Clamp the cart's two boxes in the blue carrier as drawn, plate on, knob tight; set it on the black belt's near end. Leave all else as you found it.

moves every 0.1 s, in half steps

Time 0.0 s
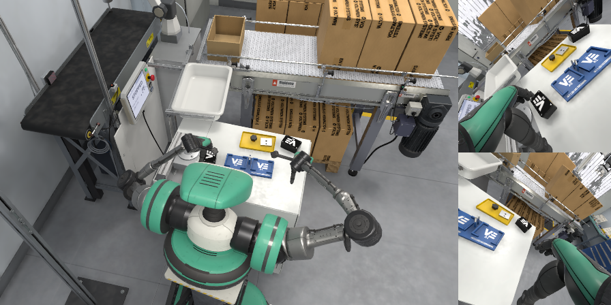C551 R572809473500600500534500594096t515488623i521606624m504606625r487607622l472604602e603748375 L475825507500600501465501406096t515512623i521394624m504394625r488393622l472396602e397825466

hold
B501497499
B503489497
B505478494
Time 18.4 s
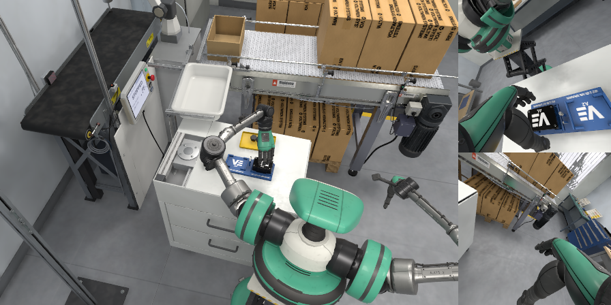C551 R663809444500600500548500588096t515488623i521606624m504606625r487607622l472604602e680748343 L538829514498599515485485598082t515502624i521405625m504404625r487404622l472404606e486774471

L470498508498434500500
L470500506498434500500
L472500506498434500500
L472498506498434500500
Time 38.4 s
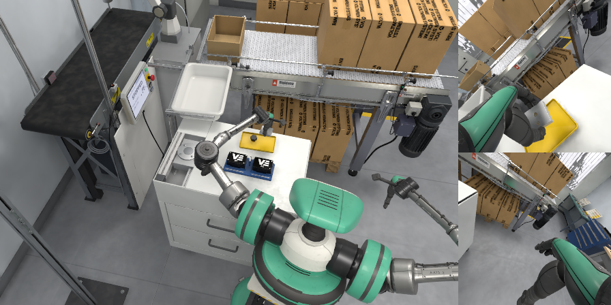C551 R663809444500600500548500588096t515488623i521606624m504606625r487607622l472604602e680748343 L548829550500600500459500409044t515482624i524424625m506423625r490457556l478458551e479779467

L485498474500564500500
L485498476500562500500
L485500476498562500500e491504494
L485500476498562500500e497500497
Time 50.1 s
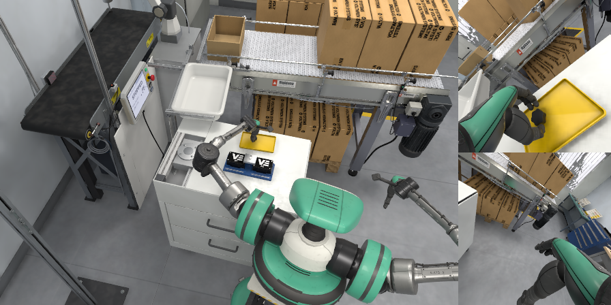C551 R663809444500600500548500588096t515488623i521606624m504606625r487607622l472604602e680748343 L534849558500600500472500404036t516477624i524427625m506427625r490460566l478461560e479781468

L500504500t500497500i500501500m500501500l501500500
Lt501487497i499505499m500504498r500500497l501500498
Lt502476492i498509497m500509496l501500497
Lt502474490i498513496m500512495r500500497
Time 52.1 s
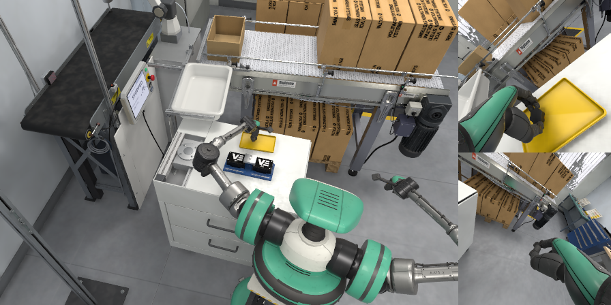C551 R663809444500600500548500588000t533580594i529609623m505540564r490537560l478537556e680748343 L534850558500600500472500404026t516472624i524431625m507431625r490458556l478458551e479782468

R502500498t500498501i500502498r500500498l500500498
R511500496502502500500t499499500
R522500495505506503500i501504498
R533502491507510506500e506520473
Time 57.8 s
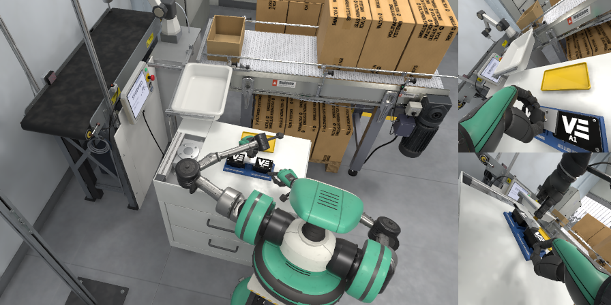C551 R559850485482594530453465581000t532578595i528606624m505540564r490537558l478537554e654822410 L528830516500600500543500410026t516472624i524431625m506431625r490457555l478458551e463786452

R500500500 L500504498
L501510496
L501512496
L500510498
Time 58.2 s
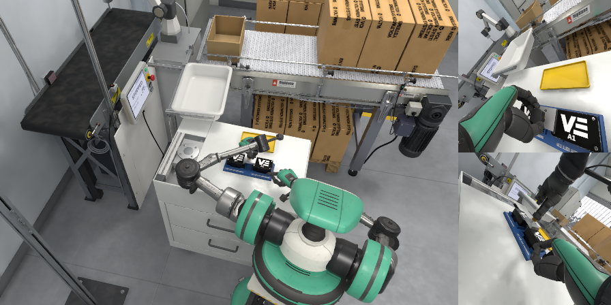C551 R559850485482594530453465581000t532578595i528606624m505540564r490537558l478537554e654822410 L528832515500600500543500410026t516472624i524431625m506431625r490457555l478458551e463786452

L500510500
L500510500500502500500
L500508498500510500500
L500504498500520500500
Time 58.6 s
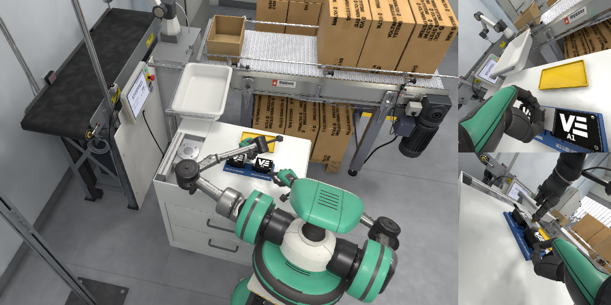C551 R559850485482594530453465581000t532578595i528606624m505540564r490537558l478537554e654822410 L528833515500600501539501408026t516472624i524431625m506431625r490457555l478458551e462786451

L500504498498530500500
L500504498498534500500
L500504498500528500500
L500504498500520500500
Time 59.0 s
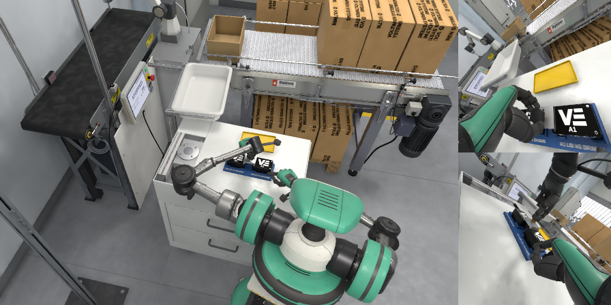C551 R559850485482594530453465581000t532578595i528606624m505540564r490537558l478537554e654822410 L528833515500600501521501402026t517472624i524431625m506431625r490457555l478458551e459789446

hold
Lt501475491
hold
hold
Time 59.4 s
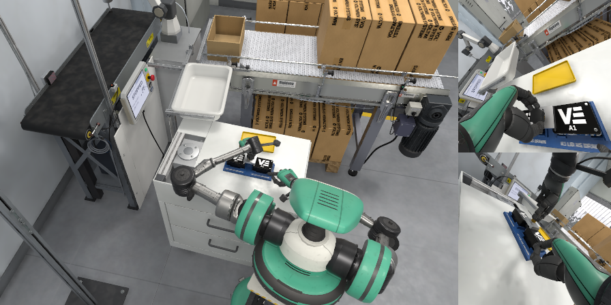C551 R559850485482594530453465581000t532578595i528606624m505540564r490537558l478537554e654822410 L528833515500600501517501401026t516472624i524431625m506431625r490457555l478458551e459789445

R499510504498500500500 L500504498498530500500
R496520507497500497500 L500504498498562500500
R495522505 L500504498498586500500
R497516503 L500504498498598498500
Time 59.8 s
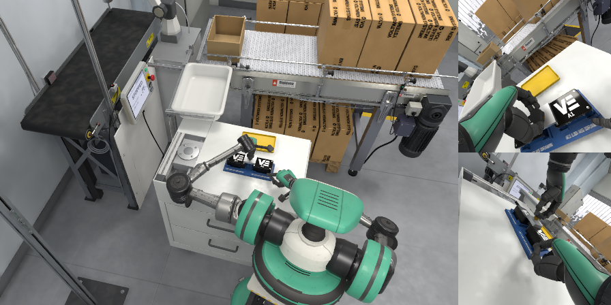C551 R558853486483594529452467581000t532578595i528606624m505540564r490537558l478537554e652822410 L528833515500600500480500402026t516472624i524431625m506431625r490457555l478458551e456792439

R502514500 L500504498498606498500e491514475
R502514500 L500504500500608498500
R502516500 L500502500500608498500
R500514500 L500502500498608498500
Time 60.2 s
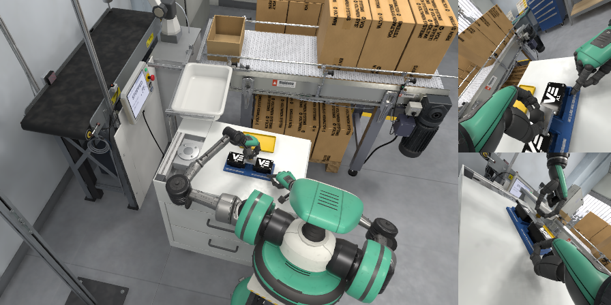C551 R558856486483594529452467581000t532578595i528606624m505540564r490537558l478537554e652824410 L528834515499600500413499450025t516472624i524432625m506431625r490457555l478458551e455793438

R500514500 L502502500498612498500
L502502500498618498500
Ri501503498 L502502500498622498500
Ri501503498 L502502500498622500500e568454589
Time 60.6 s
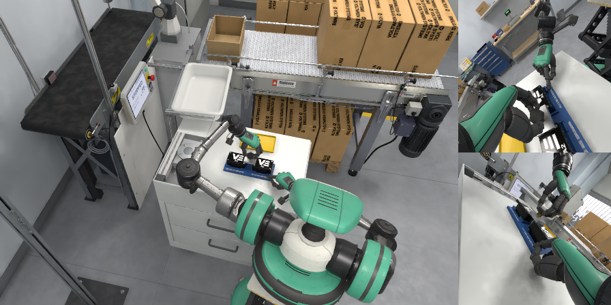C551 R558857486483594529452466581000t532578595i528607624m505540564r490537558l478537554e652825409 L527834515500600500402500521025t516472624i524432625m506431625r490457555l478458551e463786452

Ri501504497 L502500500500622500500
Ri501504497 L502500498500624500500e583462578
Ri500504496 L502500498498620500500
Ri500504496 L502500498498612500500
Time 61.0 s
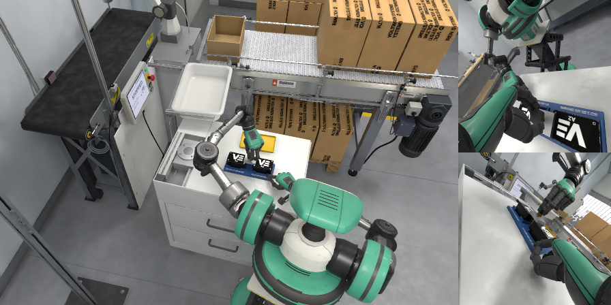C551 R558858486483594529452466581000t532578595i529609623m505540564r490537558l478537554e652825409 L528834515500600501452499588025t517473624i524433625m506432625r490457555l478458551e479779468

Ri500504495 L502500498498596500500e559484538
Ri500504496 L502498498498568502500t500475491m500510496
Ri500506496 L500498498498540502500t499483495i498508498m500507498
Ri500508495 L500498498500518502500t500496499i500502499m500502499
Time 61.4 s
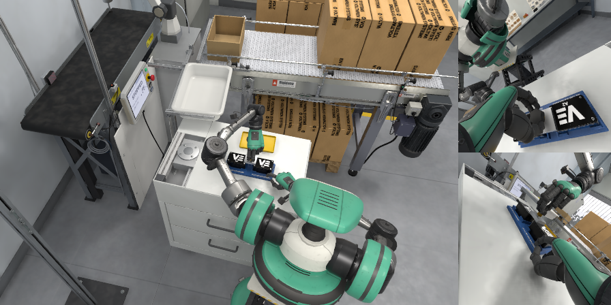C551 R558858486483594529452467581000t532578595i530612618m505540564r490537558l478537554e652824409 L528834515500600500503500600026t517473624i524432625m505432625r490457555l478458551e488777473

Ri499502500 Lt500501500i500499500m500499500
Lt500501500i500499500m500499500
Ri499497503 Lt500501500i500498500m500498500
Ri499497503 Lt500502500i500497500m500497500
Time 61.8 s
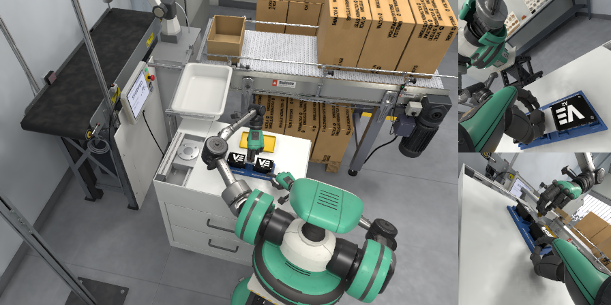C551 R558857486483594529452467581000t532578595i529614618m505540564r490537558l478537554e652824409 L528834515500600500504500600030t517476624i524431625m506430625r490457555l478458551e488777473

Lt500507500i500493500m500493500r500501502l500501501
Ri499497502 Lt499509500r500502506l500500503
Ri499496502 Lt499506500m501496500r500501504l500501503
Ri499498501 Lt499502500r500501503l501502506
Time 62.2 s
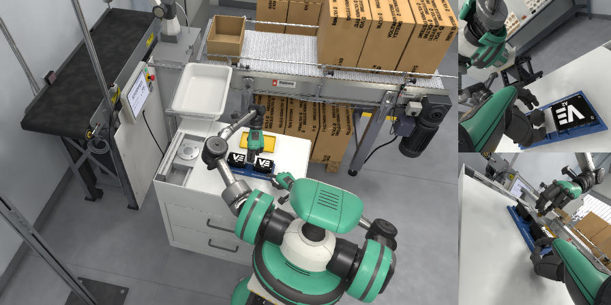C551 R558858486483594529452467581000t532578595i529611621m505540564r490537558l478537554e652824409 L528834515500600500504500600045t516484624i524424625m506423625r490459560l478459554e488777473

Ri498498501 Lr500501505
Ri500499500 Ll500500503
Lr500500504l500500502
Lt499500500
Ri500501500
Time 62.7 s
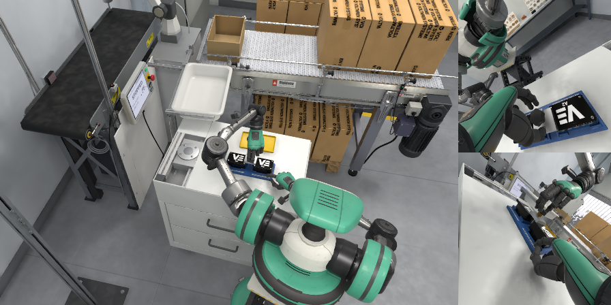C551 R558858487483594529452467581000t532578595i529609621m505540564r490537558l478537554e652824409 L528834515500600500504500600045t516484624i524424625m506423625r490460565l478460559e488777473

R500500500 L500500500500492500500
R500504500 L500500500500468500500l501500501
R500506500 L500500498500438500500
L498500500500410500500e449510470
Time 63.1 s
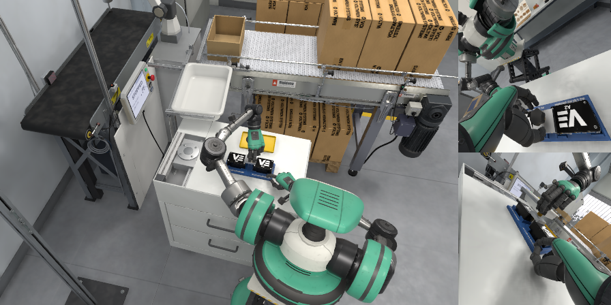C551 R558858487483594529452467581000t532578595i529610621m505540564r490537558l478537554e652825409 L528834515499600500481500598045t515484624i524424625m507423625r490460566l479461560e485778471

L498500500500392498500
R500502500 L500498500500384498500
L500498500500384498500
Ri499499501 L500498500500384500500
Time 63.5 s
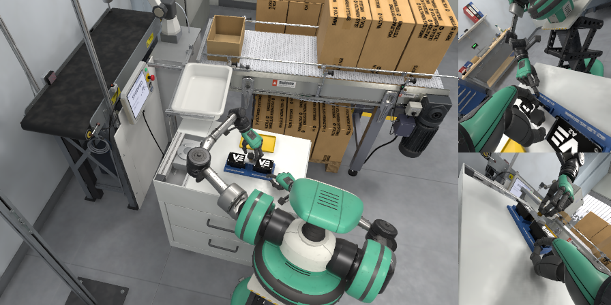C551 R558858486483594529452466581000t532578595i529610621m505540564r490537558l478537554e652825409 L528834515499600500417500555045t515484624i524424625m507423625r490460566l479461560e470782460

L500498500502382500500
L500498500502382500500
L500498500502384498500e453544418
L500498500502390498500
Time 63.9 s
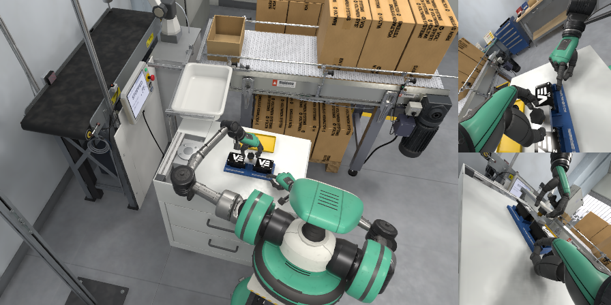C551 R558858486483594529452466581000t532578595i529610621m505540564r490537558l478537554e652825409 L528834515499600499403499475045t515484624i524424625m507423625r490460566l479461560e458790444

L502500500502392498500
L502498500502394500500e486514464
Ri500499500 L502498500502394500500
L502498500504392501500
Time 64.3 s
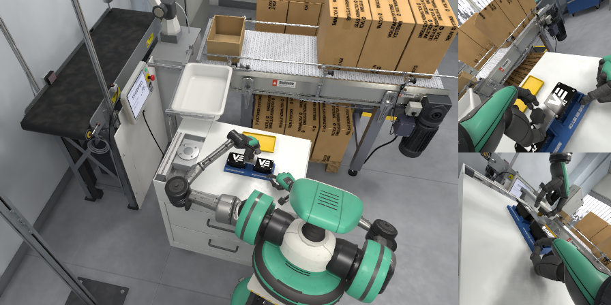C551 R558858486483594529452466581000t532578595i529611621m505540564r490537558l478537554e652825409 L528834515500600499448499414045t515484624i524424625m507423625r490460566l479461560e455793436

L502498502503390503500
L502498502502388502500
Ri500498501 L502498502502386502500
L500498502502384502500e561458596
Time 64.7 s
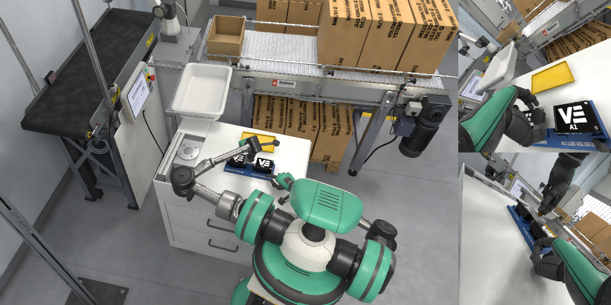C551 R558858486483594529452466581000t532578595i529611621m505540564r490537558l478537554e652825409 L528833515501600500515499401045t515484624i524424625m507423625r490460566l479461560e460788447

L500498502501384504500t500499500i499501500
Ri499498501 L500496502499394504500t500493500i499506500m500506500e574458582
L502500500499408504500t500488500i500511500m500511500
L502496500499438504500t500489500i500510500m500511500
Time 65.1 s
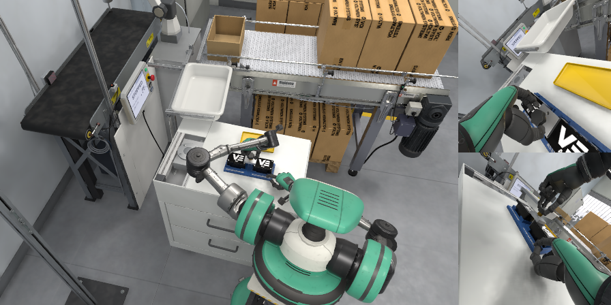C551 R558858486483594529452466581000t532578595i529610621m505540564r490537558l478537554e652825409 L528833515501600500581499441038t515480624i523427625m507426625r490460566l479461560e473781463

L500500500t500495499i500501500m500501500l500500499
L498500500500494502500t502487497i499504499m499503498r500500498l500500498
L498500500t504477493i498509497m499508496r500500497l500500497
Lt504475491i498511496m499511495r500500497
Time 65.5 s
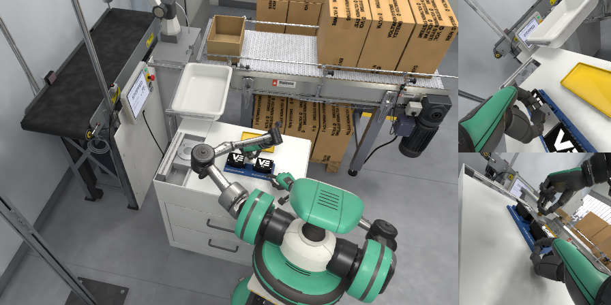C551 R558858486483594529452466581000t532578595i529611621m505540564r490537558l478537554e652825409 L528833515500600500591500458027t514474624i524432625m506431625r490460564l479460558e476780466

Lt504473491i498515496m500514496r500500497l501499498
R500502500i499497500 L500498500500520500500t503474491m500513496r500500497l501499498
L500498500500546500500l501499498
L500500500498576498500t503473491r500500497l500500498
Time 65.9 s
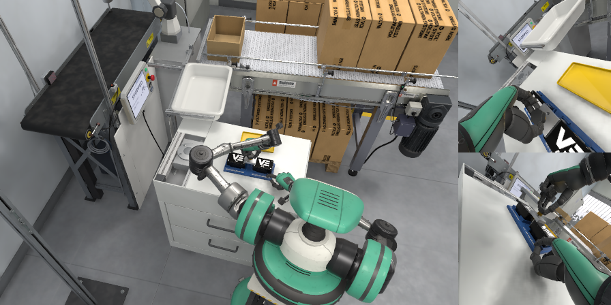C551 R558858487483594529452466581000t532578595i529611620m505540564r490537558l478537554e651825409 L528833515499600500583501445026t515474624i523432625m506432625r490460561l479459555e473781463

Ri500496501 L500500500498598498500l500500498
L500500500500608498500
L500502498500612498500t502474491i499513496m500511496r500499498l500499498e437542408
Ri500496502 L500502498500612498500
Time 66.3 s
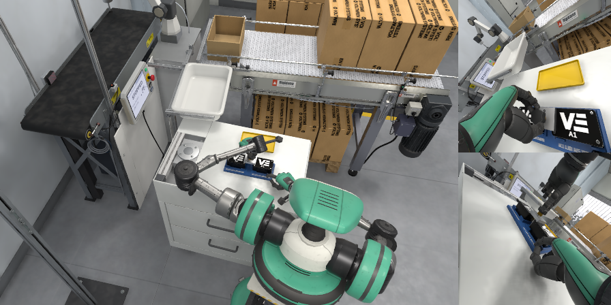C551 R558858486483594529452466581000t532578595i529610620m505540564r490537558l478537554e652825409 L528833515500600500524500403026t515474624i524433625m506433625r490460558l479459553e460787448

Ri500495502 L500502498500612498500t502475492i498512496r500499498l500499498e462542422
Ri500495502 L500502498500610498500t502476492r500499499
Ri499495502 L500502498498606498500i498512497
L500502498498604498500r499498499
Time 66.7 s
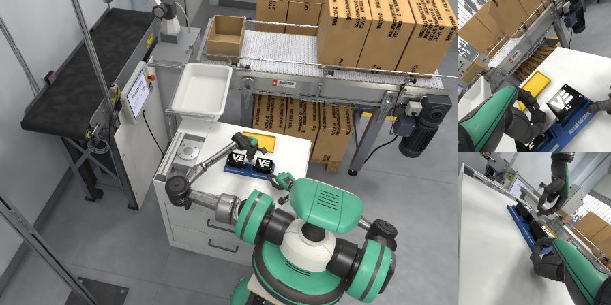C551 R558858487483594529452466581000t532578595i529610621m505540564r490537558l478537554e652825409 L528833515499600500448500414026t515474624i523432625m506432625r490458557l478458551e455793436

L500502500498604498500t502475492i499513497e509502516
L500502500498604498500
L500502500498608498500
L500502500498612500500
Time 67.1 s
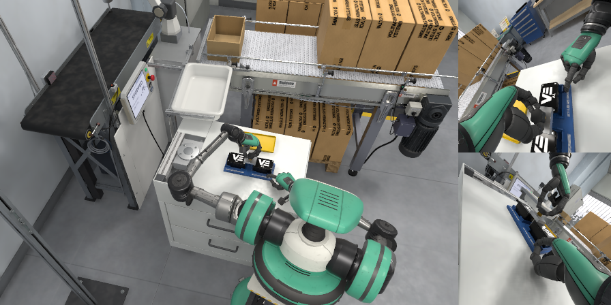C551 R558858486483594529452466581000t532578595i529610621m505540564r490537558l478537554e652825409 L528833515500600501404500473026t515474624i524432625m506432625r490457556l478458551e457791443

L500502500496612499500t502477492i498512496m499510496
L500502500496612499500
Ri500496502 L500500500498614500500
L500500498498614502500t502475492i498514496m500512496e577462577
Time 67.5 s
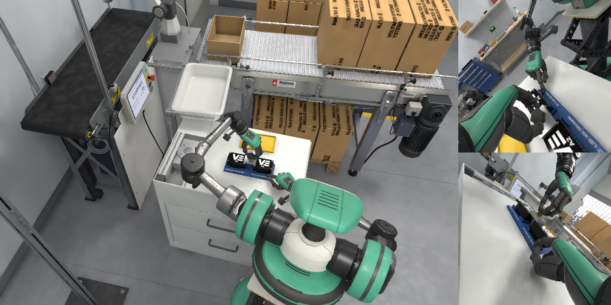C551 R558858486483594529452466581000t532578595i529610621m505540564r490537558l478537554e652825409 L528834515500600501414500551026t515473624i524432625m506432625r490457556l478458551e469783459

L500500498498612502500
L500500500498610502500t502474491
L500500500498602502500e565480541
L500500498500584502500
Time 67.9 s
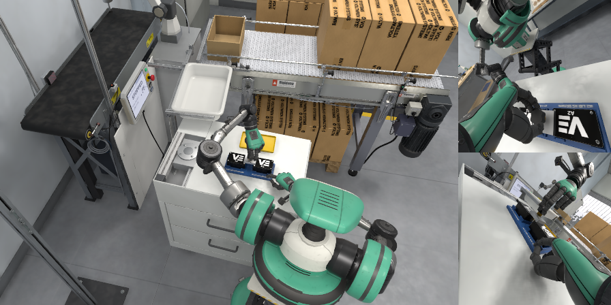C551 R558858487483594529452466581000t532578595i529610622m505540564r490537558l478537554e652825409 L528834515501600500475500597026t515474624i524432625m506432625r490457556l478458551e484778471

L500500498500558502500
L500500500498534502500t501484496i499508498m500507498
Ri499497501 Lt500497500i500501500m500501500
L500500500500504500500t500501500i500499500m500499500
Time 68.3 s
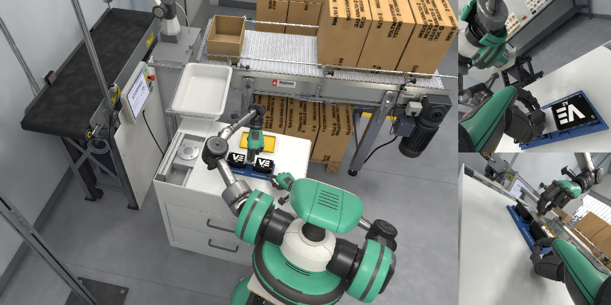C551 R558858486483594529452466581000t532578595i529610622m505540564r490537558l478537554e652825409 L528834515500600499504501600028t515475624i524432625m506432625r490457556l478458551e488777473

L500500500t500501500i500498500m500498500
Ri499497501 Lt500501500i500498500m500498500
Lt500502500i500498500m500498500
Lt500508500i500493500m500493500r500502502l500501502
